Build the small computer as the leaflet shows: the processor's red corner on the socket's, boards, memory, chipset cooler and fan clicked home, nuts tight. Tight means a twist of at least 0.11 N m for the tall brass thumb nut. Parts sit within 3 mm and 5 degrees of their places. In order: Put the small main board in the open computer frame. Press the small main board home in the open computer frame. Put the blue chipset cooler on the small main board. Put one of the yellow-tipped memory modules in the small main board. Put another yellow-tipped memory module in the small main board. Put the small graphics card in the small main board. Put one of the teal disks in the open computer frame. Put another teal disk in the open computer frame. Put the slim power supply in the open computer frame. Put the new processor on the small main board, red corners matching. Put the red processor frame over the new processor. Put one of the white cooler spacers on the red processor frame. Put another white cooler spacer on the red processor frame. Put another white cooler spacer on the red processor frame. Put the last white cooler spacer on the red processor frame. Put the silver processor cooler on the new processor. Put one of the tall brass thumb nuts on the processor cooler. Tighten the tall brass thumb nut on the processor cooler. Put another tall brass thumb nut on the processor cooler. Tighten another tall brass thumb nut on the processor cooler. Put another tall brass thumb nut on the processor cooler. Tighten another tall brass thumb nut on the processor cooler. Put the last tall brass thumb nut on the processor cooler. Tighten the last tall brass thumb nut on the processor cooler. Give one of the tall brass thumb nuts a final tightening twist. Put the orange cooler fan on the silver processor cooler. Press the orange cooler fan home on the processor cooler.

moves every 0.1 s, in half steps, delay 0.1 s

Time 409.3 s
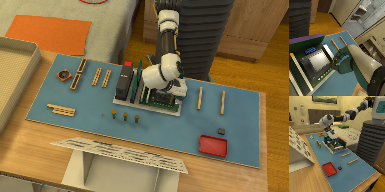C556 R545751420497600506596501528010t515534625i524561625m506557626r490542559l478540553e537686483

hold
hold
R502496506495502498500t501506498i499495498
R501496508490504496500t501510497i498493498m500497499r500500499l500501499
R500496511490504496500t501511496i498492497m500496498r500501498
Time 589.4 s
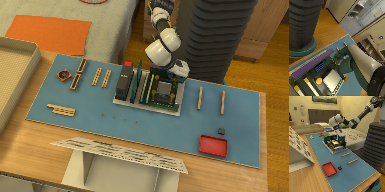C556 R549751441497600499598503520009t516534624i524557625m506559625r490543556l478542551e532715510

R500498500
hold
R502498499
R502498499
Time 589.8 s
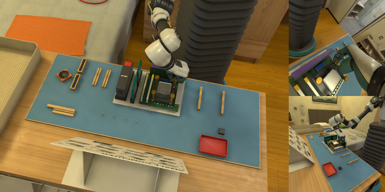C556 R549751441497600499598503520009t516534624i524557625m506559625r490543556l478542551e532715510

hold
hold
R503498503
hold
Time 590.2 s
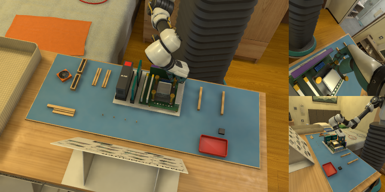C556 R549751441497600499598503520009t516534624i524557625m506559625r490543556l478542551e533715510

hold
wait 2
R501504502
R501506502
R503496501
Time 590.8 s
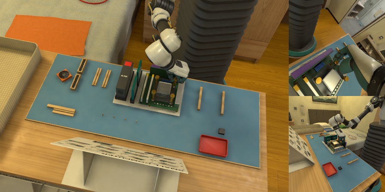C556 R549751441497600499598503520009t516534624i524557625m506559625r490543556l478542551e533715510

hold
hold
hold
hold
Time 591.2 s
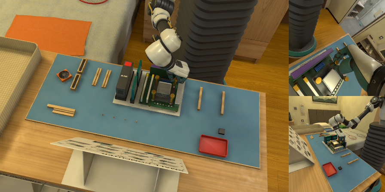C556 R549751441497600499598503520009t516534624i524557625m506559625r490543556l478542551e533715510

hold
R502492504
R502488504
hold
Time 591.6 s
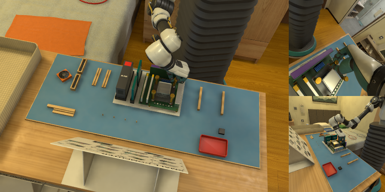C556 R549750441497600499598503520009t516534624i524557625m506559625r490543556l478542551e532715510

hold
hold
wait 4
R501496502499500498500
R499496503500500494500
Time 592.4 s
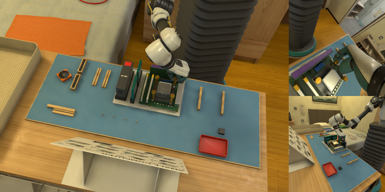C556 R549750441497600499598503520009t516534624i524557625m506559625r490543556l478542551e532715510

R499496503498500490500
R499498503498500490500
R499498503497500493500
R501500502
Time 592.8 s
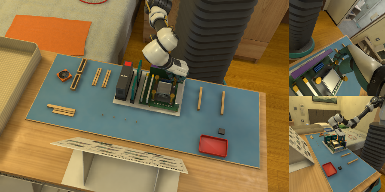C556 R549750441503600498598497520009t516534624i524557625m506559625r490543556l478542551e529714511

hold
R503502501
R501502502
R502504504
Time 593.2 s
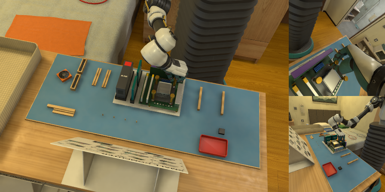C556 R549751441504600497598496520009t516534624i524557625m506559625r490543556l478542551e529714511

R502504504
R503504503
R503502501
hold
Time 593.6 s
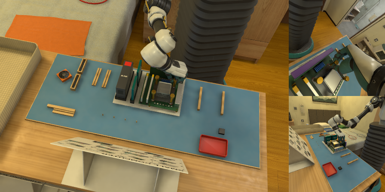C556 R549752441505600497598496520009t516534624i524557625m506559625r490543556l478542551e530714511

hold
Rm499490495
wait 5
R501496502t500512497i499496499m500493497
Rt500504499i500499500m500497499
Rt500499500i500501500m500501500
Rt500497500i500503500m500503500
Rt500496500i500504500m500504500
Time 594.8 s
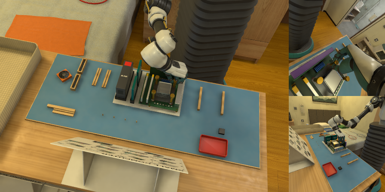C556 R549752441504600497598496520013t516532624i524559625m505561625r490543556l478542551e530714511

hold
Rt500497500
Rt499497500
hold
Rt499497500
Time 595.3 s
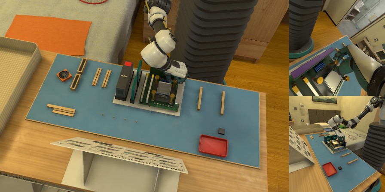C556 R549752441504600497598496520019t516529624i524562625m506564625r490543556l478542551e530714511

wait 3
R503492501504500505500
R504490498506502508500
R504490498503502507500t499500500i500502499r500500501l500500501
R503494501502502504500i500503500m500501500r500498503l501498503
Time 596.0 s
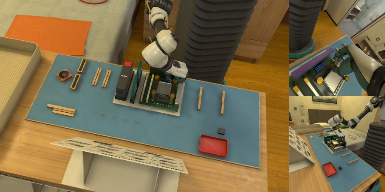C556 R549751440500600500598500519021t515527624i524562625m506564625r490543556l478542551e531714510

Rr500499503l501498505
Rt500501501m501501500r500498506l500499503
Rr500500504l500500502
Rr500500503l500500502
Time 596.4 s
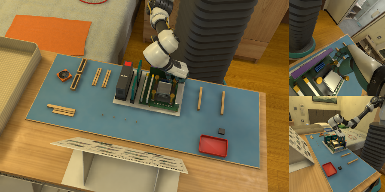C556 R549751441500600500598500519022t515528624i524565625m506565625r490541562l478540555e532715510

Rr500500502
R503496501500502500500t500506500i499495500m500495500r500499503l501499504
R504498500500504500500
R503498501500504500500t500506500i500495500m500495500
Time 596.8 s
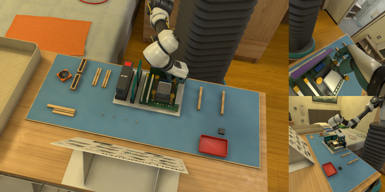C556 R549751440500600500598500517014t515532625i524561626m506561625r490540565l479539559e532715510

R503498501500504500500t500501500i500495500m500495500
R503496501500504500500t500502499i500499500m500499500
R501496502498506501500t500508497i499497498m500497498r500500499l500501499
R501498502498526501500t501515495i499495498m499495497r500500497l501500497
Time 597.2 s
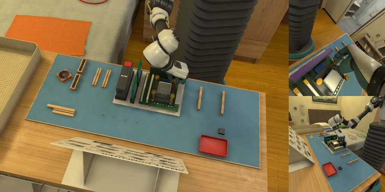C556 R549751440500600500599500514012t515533625i524560626m507560626r490540566l479539560e531715511

R501498502500564500500t502518494i499492497m499493496l501500497
R502496504500592500500r500500497l501500497
R503496503500604500500r500500497l501500497
R503496503500606500500t503515495i498492497
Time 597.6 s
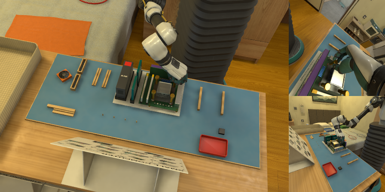C556 R549752440500600501591501459009t514535624i525559625m506559624r490540562l479539556e522717525

R505496502498606501500r500500497l500500498
R504496500498604501500
R504496500498606501500m500494498r500501497l500500498
R504496500498606501500
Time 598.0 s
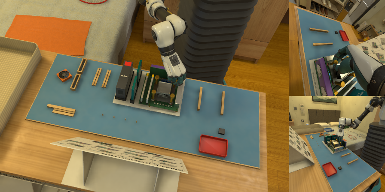C556 R549752441501600501540500408009t514535624i524559625m506558624r490540559l479539554e529725538

R504496498499606503500
R504496498501606502500t504515495r499501498l500501499
R504496498501606502500
R504496498501606502500
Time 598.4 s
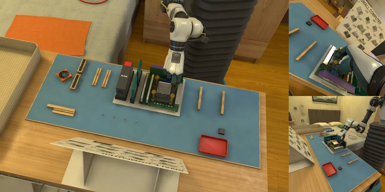C556 R549752441501600500467500406009t514535624i524559625m506558625r490541557l479540552e556733538

R504496498501606502500r500502499l500501499
R501496497503606501500
R501496497503604501500
R501496497503606503500
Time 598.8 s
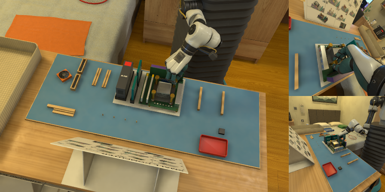C556 R549752441502600499412501453009t514534624i524559625m506558625r490543556l478541551e573731528

R502496499503606503500
R502494499501584502500
R502494499501544502500
R500494500503514501500
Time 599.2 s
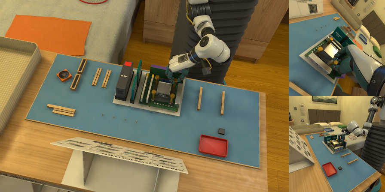C556 R550752440500600499400500507009t514534624i524558625m506558625r490543556l478541551e577726516

Rt505516495l500501500
hold
R500494500500498500500t504512496i498494498m500496498
R503494501500484500500t501504499i499498500m500499500
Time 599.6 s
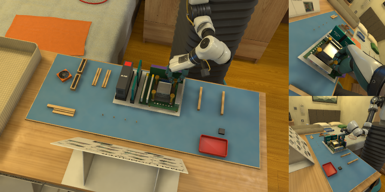C556 R549752440500600499400500508009t514534624i524559625m506558625r490543556l478542551e577726516

R503494501501464502500t500499500i500501500m500501500l500499500
R503494503501432502500t500497500i501503500m500503500
R503494503500404500500t500496500i501504500m500505500
R503496503500388500500i500504500
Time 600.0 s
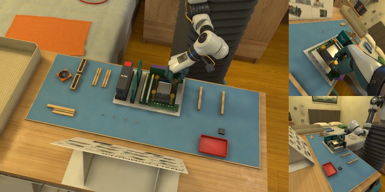C556 R549751440500600500406500465016t514531624i525562625m506561625r490543556l477541551e575730525

R502496504500384500500i500502500
R502498504500384500500r500499502l501500501
R501498502500384500500i499501500m501501500r500498506l501499505
R503498501500386500500t501500500r500498504l501499504
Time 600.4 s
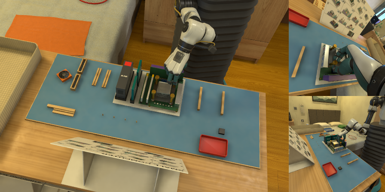C556 R549751441500600500462500408020t514529625i524564625m506564625r490542558l478540553e559733537

R503496501499392498500r500498506
R503498501499394498500r500499505l501498503
R503498501499394498500
R503498501502392499500
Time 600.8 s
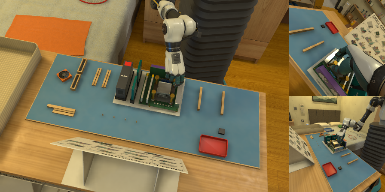C556 R550751441499600500536500407020t515529625i523564625m507564625r490540565l479538557e531726538

R501496502502392499500r500500501l500500501
R500496500501388497500r500500501l500501501
R500498500501386497500
R502496499502384499500l500501501
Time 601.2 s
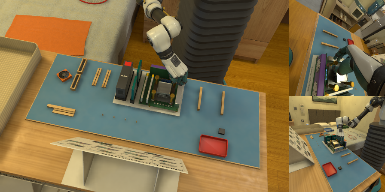C556 R549751441499600499591501459020t515529624i523564625m507564625r490540566l479539558e522717526

R502496499502384499500
R504494500504406498500
R503494503504450498500
hold
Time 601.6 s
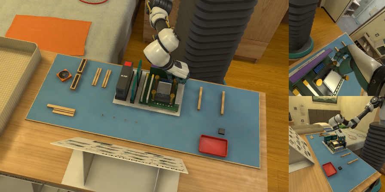C556 R550751440500600500598500519021t515529625i523564625m507564625r490540566l478539559e532715510

R500496504
R501496502500500500500
hold
Rt500506500i500496500m500495500
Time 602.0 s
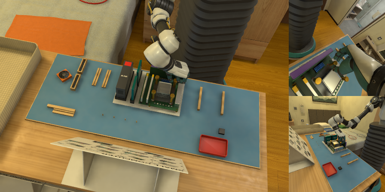C556 R549751440500600500598500520021t515529625i523564625m507564625r490540566l478539559e532715509

R501498502500502500500
R502498504500504500500t500503500i500496500m500495500
R502498504500506500500t500499499i500496500m500495500
Ri500496500m500495500
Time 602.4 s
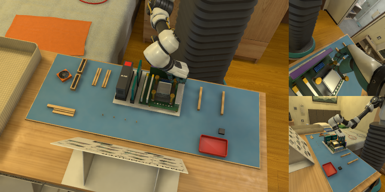C556 R549751440500600500598500517013t515530625i524559625m507558626r490540566l478539559e532715510

R503496503500504500500i500495500m500501500
R501496502500512500500t501506499i500499500m500499499
R499496503501546502500t501513497i499498499m499496498r500500498l501500499
R499498503501582502500t501514497i499497498m499494498r500500497l501500497
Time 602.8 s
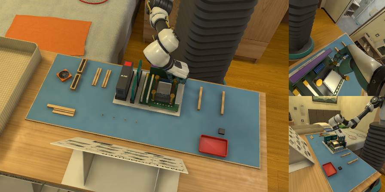C556 R549751440500600501600500504011t515532624i524559626m506558625r490540566l479539559e529715513

R502496504500600500500i499495498
R503496503497606499500t502512497i499494498m500493497r500500497l501500497
R503496503498606501500t503513496i499493497m500492496r500500497
R503496503498606501500t503514496m500491496l500500498
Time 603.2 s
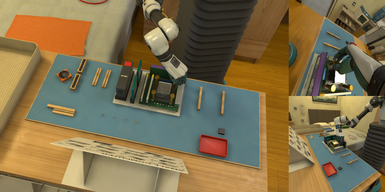C556 R549751440500600501577501436010t514534624i524559625m506558626r490540562l479539555e522719531

R505498502500606500500i498493497r500500497l500500498
R505496502498606501500l500500498
R505496502498608501500
R505496502500608500500r500501498l500501498
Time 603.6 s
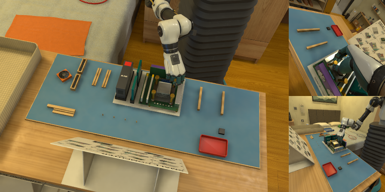C556 R549751440501600500514500401010t514534624i523559625m506558625r490540559l479539553e538729539

R505496502500606500500
R505496502501606502500
R505496502501606502500r499501499l500501499
R504496500503608501500
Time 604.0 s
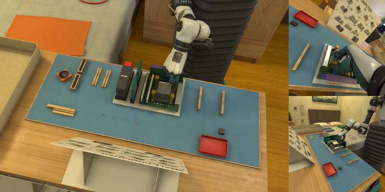C556 R549751441501600499443500418010t515534624i523559625m507558626r490541557l478540551e565733535

R504496500503606501500
R504496500501606502500r500501499l500501500
R504496500501606502500
R504496500503600501500
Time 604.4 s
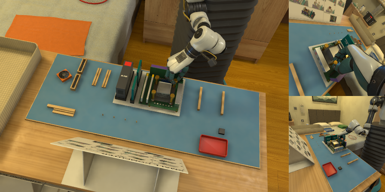C556 R549751440501600499402500479010t515534624i523559625m507558626r490542556l478542551e576729522

R504496500503566501500
hold
hold
R503496503500500500500
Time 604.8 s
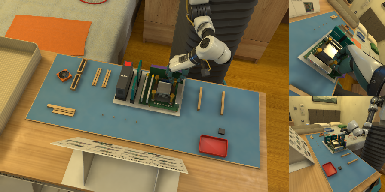C556 R549751440500600500400500508010t515534624i523559625m507558626r490542556l478542551e577725516

Rt502508497i499495498m499493496r500501499
R503496501500492500500t501504498i500497499m500497498
R503496501500476500500t499500500i500499500m501500500r500499500
R503496501500450500500t500498500i500502500m500502500r500499500
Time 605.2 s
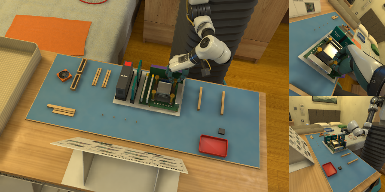C556 R549751440500600500400500501012t515533624i524560625m507559625r490542556l478542551e577726517

R503496501500416500500t500496500i500504500m500504500
R503498501500394500500i500504500m500504500
R502496504498384501500
R502496504498384501500i499500500m500503500r500500501l500500501
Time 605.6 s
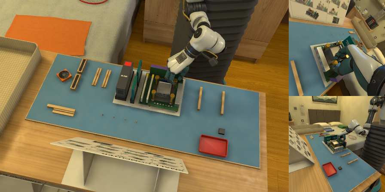C556 R550751440500600500422500438020t515529624i524564625m507563626r490542556l478542551e571732530

R499496503498384501500i499500500r500500503l501498503
R500496500499388498500i500501500r500499503l500499503
R501496502499390498500i501501500r500499506l501498505
R503498501499394498500
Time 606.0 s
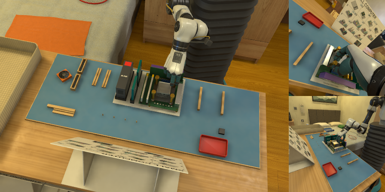C556 R549751440500600500490500400021t515529624i523565625m507565625r490541560l478540555e548732539

R503498501500394500500l500500503
R503498501502394499500r500500502l500500502
R501496502501392497500r500500502l500500502
R500496500501390497500r500500502
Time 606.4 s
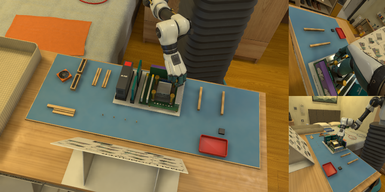C556 R550751441499600500561501421021t515529624i524565625m507565625r490540564l478539558e525722535

R499496498501390497500r500500502
R499496498502386499500
R500496500502384499500
R503494501501390497500
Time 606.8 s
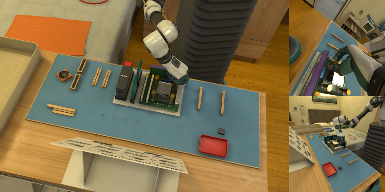C556 R549751440500600499600500498021t515529624i524565625m507565625r490540566l478539559e526716518

R503494501501428497500
R503494501502470499500
R500496504
hold
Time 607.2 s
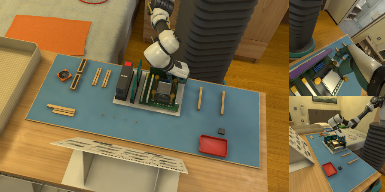C556 R550751440501600499598499521021t515529624i524565625m507565625r490540566l478539559e532715509

hold
hold
R503498501501502502500t500504500i500496500m500495500
R501498502501504502500
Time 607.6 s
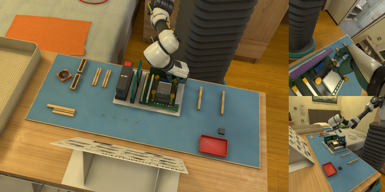C556 R549751440500600500598500520020t515529624i524564625m507564625r490540566l478539559e532715509

R501496502500506500500i500496500m500494500
R501496502500506500500t500498500i500495500m500494500
R503496503500506500500t500498500m500494500
R503496503500510500500t500499500i500499500m500499499
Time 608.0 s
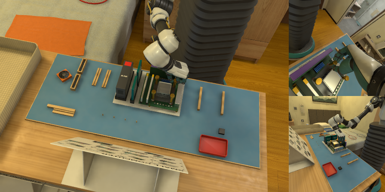C556 R550751440500600500599500516014t515530624i524559626m507558626r490540566l478539559e532715510

R501498502500544500500t501507499i499498499m499497498r500500499
R499498503500582500500t501513497i499496498m499495497r500500497l501500498
R500498504500602500500t502516495i499493497m499493496
R502496506500606500500t502514496m500493497r500500497l501501497
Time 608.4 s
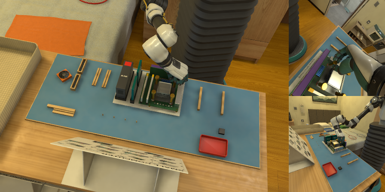C556 R549751440500600501595501470009t514533624i524558625m506557625r490540564l479540558e523717522

R504496505500606500500i498492497m500492496r500500497
R504496505498606501500m500492497r500500497l500500498
R506496504498608501500t504513496r500500497l500500498
R506496504498608501500r500500497l500500498
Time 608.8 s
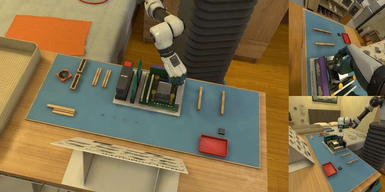C556 R549751440500600500549500413009t513534624i524558625m506557625r490540560l479540555e527723536

R505496502500606500500
R505496502500606500500m500492496r500501497l500501498
R505496502500606500500
R505496502501608502500
